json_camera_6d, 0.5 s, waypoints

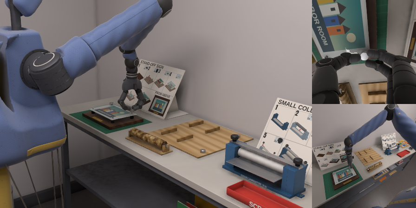R -131 30 2320, -1 96 28, 88 -12 45, 12, tips 0 -19 159, 15 16 161, -15 14 160. Camera 766, 1 -96 -29
{"arm": {"position": [-0.131, 0.030, 2.320], "rotation": [-0.470, -0.257, 0.844, 0.882, -0.123, 0.454], "gripper": 0.012, "thumb": [0.000, -0.019, 0.159], "index": [0.015, 0.016, 0.161], "middle": [-0.015, 0.014, 0.160]}}

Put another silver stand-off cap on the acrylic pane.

{"arm": {"position": [-0.131, 0.038, 2.322], "rotation": [-0.470, -0.257, 0.844, 0.882, -0.123, 0.454], "gripper": 0.000, "thumb": [0.000, -0.015, 0.157], "index": [0.015, 0.011, 0.159], "middle": [-0.015, 0.013, 0.160]}}
